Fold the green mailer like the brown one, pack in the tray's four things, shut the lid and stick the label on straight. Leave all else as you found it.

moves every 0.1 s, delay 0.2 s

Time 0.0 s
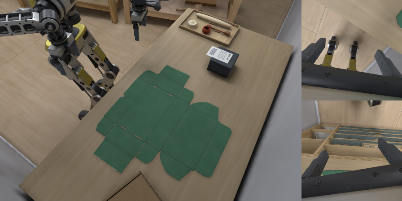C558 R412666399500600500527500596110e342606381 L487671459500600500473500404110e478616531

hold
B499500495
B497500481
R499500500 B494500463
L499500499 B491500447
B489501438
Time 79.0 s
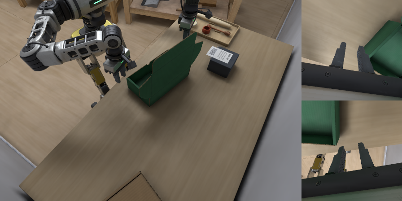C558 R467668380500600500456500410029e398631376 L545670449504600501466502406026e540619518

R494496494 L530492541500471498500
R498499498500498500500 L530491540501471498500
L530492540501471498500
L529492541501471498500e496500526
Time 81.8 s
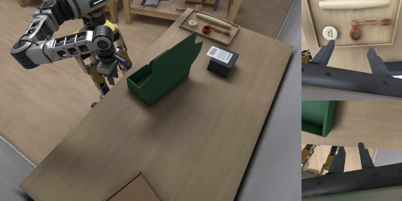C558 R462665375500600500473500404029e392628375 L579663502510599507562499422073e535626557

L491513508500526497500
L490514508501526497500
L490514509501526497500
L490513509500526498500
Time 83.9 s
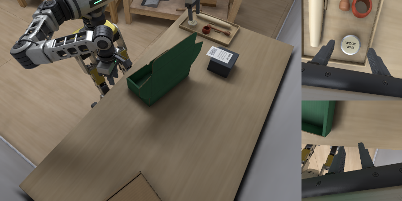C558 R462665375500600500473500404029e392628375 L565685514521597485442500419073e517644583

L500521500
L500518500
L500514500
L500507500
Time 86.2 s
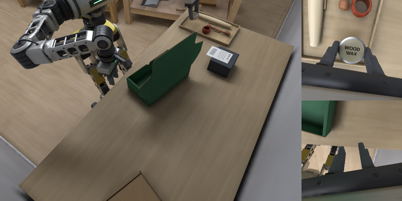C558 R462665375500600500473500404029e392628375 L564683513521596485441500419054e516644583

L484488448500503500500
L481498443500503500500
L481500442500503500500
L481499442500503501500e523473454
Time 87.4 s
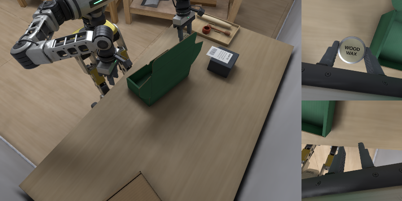C558 R462665375500600500473500404029e392628376 L543672445519597483432501426054e540618530

L481500443500503500500
L482503445500503500500
R500500500 L484510450499503499500e481503452
L490522467499502499500
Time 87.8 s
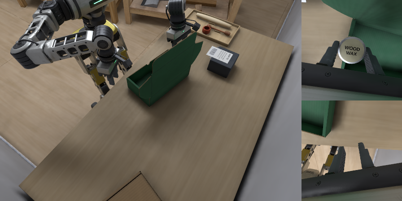C558 R462665375500600500473500404029e392628376 L535672421518597483429500429054e536616505

L496534486
L501540497
L501539500
L501534501
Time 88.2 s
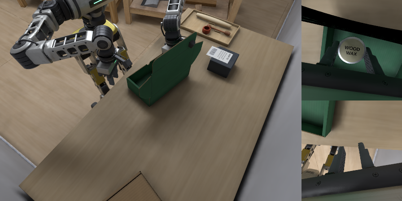C558 R462665375500600500473500404029e392628375 L531683409518597482428501431054e531620490

L501529501
L501522501
L500514500
L500507500
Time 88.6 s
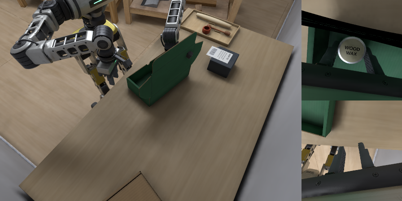C558 R462665375500600500473500404029e392628375 L531697409518597482428501431054e532627489

hold
hold
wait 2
L500500500500500500516
hold
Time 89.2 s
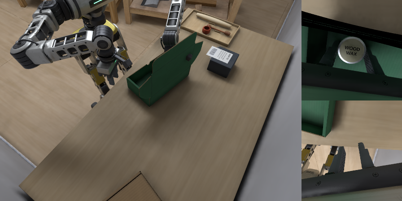C558 R462665375500600500473500404029e392628375 L531700409518597481428500431054e532629489

hold
L500500500
L500495500
L500485500
L500473500
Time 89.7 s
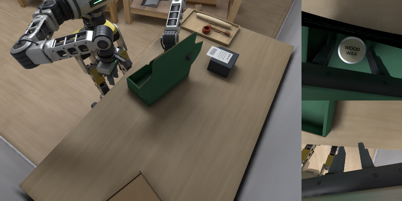C558 R462665375500600500473500404029e392628375 L531700409518597481428500431070e532629489

L500465500
L503459505500498500500
L508455513500494500500
L517463527500489500500
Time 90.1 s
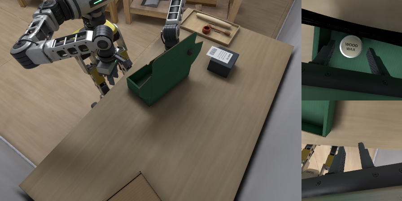C558 R462665375500600500473500404029e392628375 L531690409518597481428500431070e532625490

L525483542500483500500e512486536
L531499551501479500500e514493542
L533504553501478501500e513498544
L533504553500478500500
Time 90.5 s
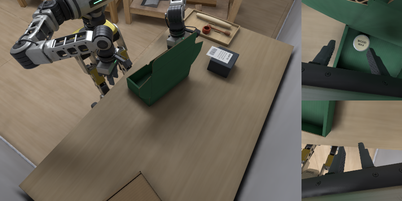C558 R462665375500600500473500404029e392628375 L538676420521596484439500420070e535617500

L532504554500477500500
L531504554500477500500
L532504553501478500500
L532504553501478500500
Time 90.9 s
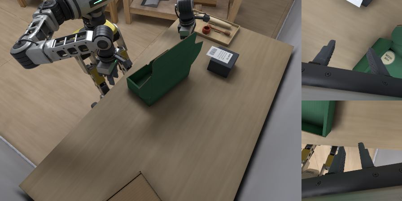C558 R462665375500600500473500404029e392628375 L551677443525597492469500405070e539617520

L531504553500478500500
L531504553500478500500e496506537
L531504553501478500500
L531504553501478500500
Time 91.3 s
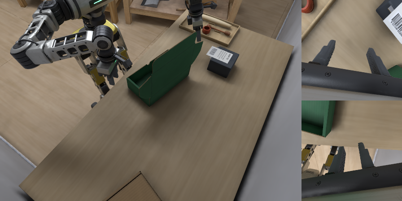C558 R462665375500600500473500404029e392628375 L565679466526597500501500400070e540621537

L531504553500478500500
L527503546500481500500
L520502535500486499500
L512501521501491499500
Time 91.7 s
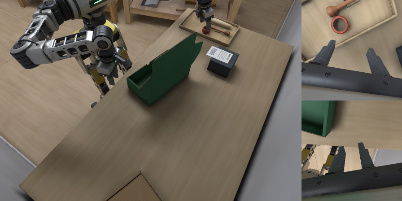C558 R462665375500600500473500404029e392628375 L578681489524597509533500406070e537625551

L505501509
hold
hold
hold
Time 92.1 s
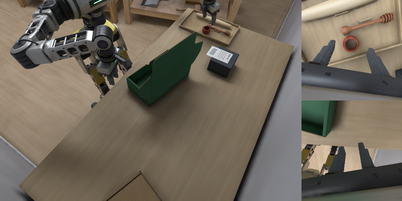C558 R462665375500600500473500404029e392628375 L584681499523596512547500412070e536627556

L500508499500500500496
L500517499
L501524499
L500526499
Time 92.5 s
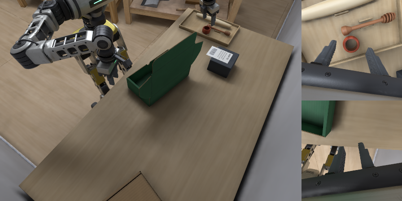C558 R462665375500600500473500404029e392628375 L583684499523596513547500412066e536628556

L500525500e501502498
L500521500
L500516500
L500513500
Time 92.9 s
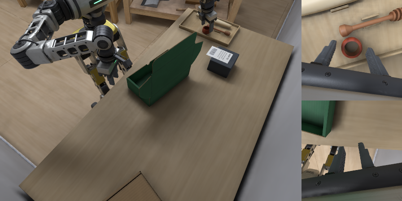C558 R462665375500600500473500404029e392628375 L584694499523596513547500412066e537629555

L500508500
hold
hold
hold
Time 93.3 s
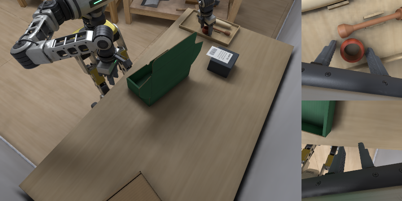C558 R462665375500600500473500404029e392628375 L584699499523596513547500412066e537630554

hold
L500500500499500501460
L500500500499500501460
L500500500500500500460
L500500500500500500490
L500500500500500500490
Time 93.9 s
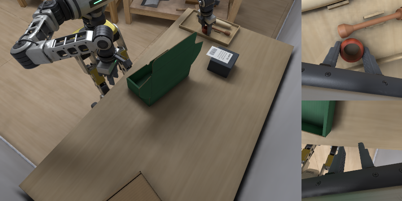C558 R462665375500600500473500404029e392628375 L584699499523597512547500412047e537630554

L500500500500500500490
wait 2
L500490500
L500478500
L500464500
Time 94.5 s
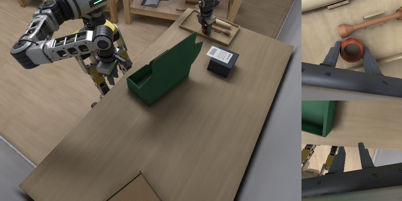C558 R462665375500600500473500404029e392628375 L584699499523597512547500412047e537630554

L499456498
L494452490500503500500
L486455479500507500500
L476471465500512500500e503483483
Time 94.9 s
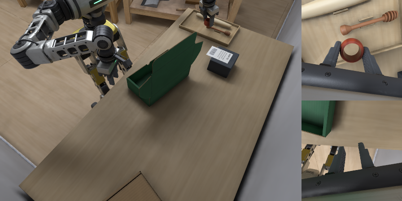C558 R462665375500600500473500404029e392628375 L583683498523597512546500411047e536628555

L469488455501515500500
L467498450501516500500
L466500449500516500500
L465500449499517500500
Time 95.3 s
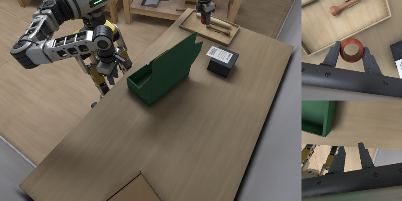C558 R462665375500600500473500404029e392628376 L573672482525596508529500404047e537622549

L465499449499517500500e502488463
L466499449500517501500e500488460
L466500449500517501500e498490457
L466500449499516500500
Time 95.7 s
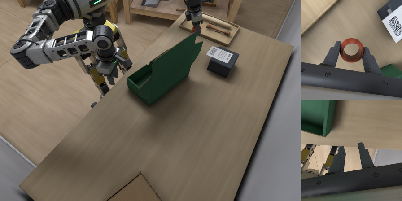C558 R462664375500600500473500404029e392628375 L558672461526596502505500400047e539617534

L466499449499516500500
L465499449499517500500
L465499450500517500500
L465499450500517500500
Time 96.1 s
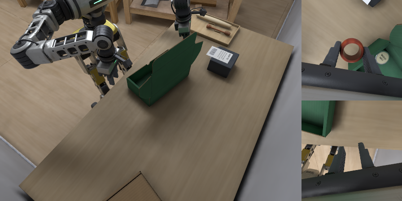C558 R462665375500600500473500404029e392628376 L546672441526597496484500401047e538614515

L465499449499517500500
L465500449499516500500e478501456
L466499449499516500500e474501456
L466499450500517500500
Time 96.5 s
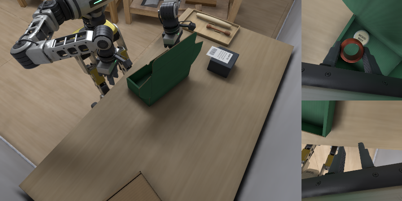C558 R462665375500600500473500404029e392628376 L529672417523597489457500410047e532614496

L465500450500517500500
L466504452499516500500
L470510456499514500500
L481522471499509500500
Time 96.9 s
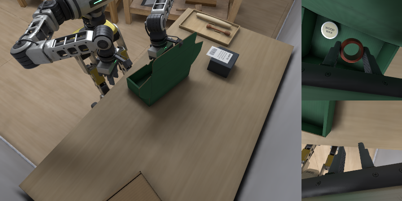C558 R462665375500600500473500404029e392628375 L514672395519597484436500423047e519616477

L492533487499504499500
L499539497
L500539499500501500500
L500535500
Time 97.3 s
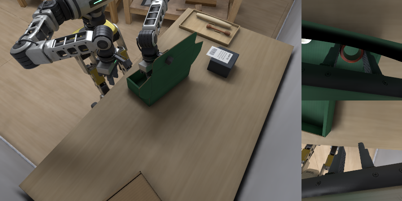C558 R462665375500600500473500404029e392628375 L507680385518597481428500431047e510624466

L501530500
L500522501
L500514500
L500507500
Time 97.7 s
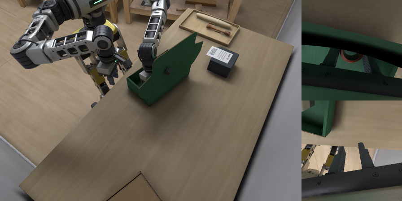C558 R462665375500600500473500404029e392628375 L507696385518597481427500431047e510631465

hold
hold
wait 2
L501500501500500500515
hold
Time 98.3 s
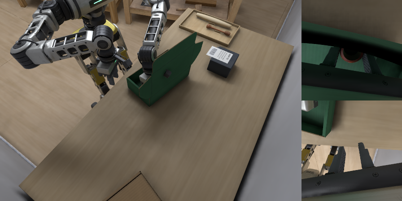C558 R462665375500600500473500404029e392628375 L507699385518597481427500431047e510633465

L500500500
hold
L500498500
L500490500
L500480500
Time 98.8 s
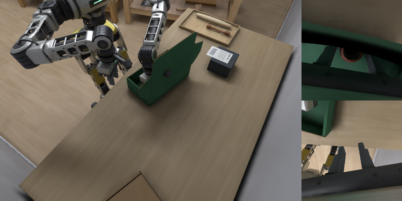C558 R462665375500600500473500404029e392628375 L507699385518597481427500431062e510633465

L500470500
L501463501500499500500
L505456507499495501500
L511455516499490501500
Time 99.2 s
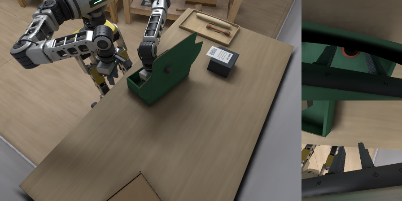C558 R462665375500600500473500404029e392628375 L507692385518597481427500431062e510629465

L520469528498482502500
L526487538498475502500
L530498543498472503500e530488535
L530500543498471503500e526488536
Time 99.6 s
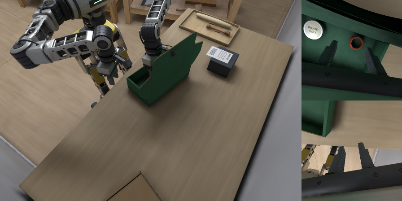C558 R462665375500600500473500404029e392628375 L511675391519596482439497421062e516620472

L529500543498471503500
L529500543498471502500
L529500543497472502500
L528501542497472503500
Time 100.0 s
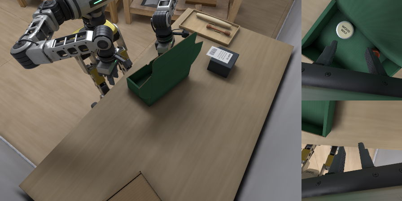C558 R462665375500600500473500404029e392628375 L522674407522597486471493404062e527615487

L528500541498471503500
L528500540498471503500
L527500540498472502500
L527500540498472502500
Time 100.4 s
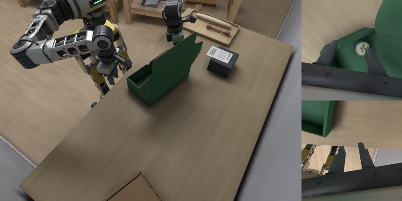C558 R462665375500600500473500404029e392628375 L536674428523597492518488402062e535614503

L526500539497472503500e506500534
L526501539497471503500
L526500539498471502500
L527500539498472502500
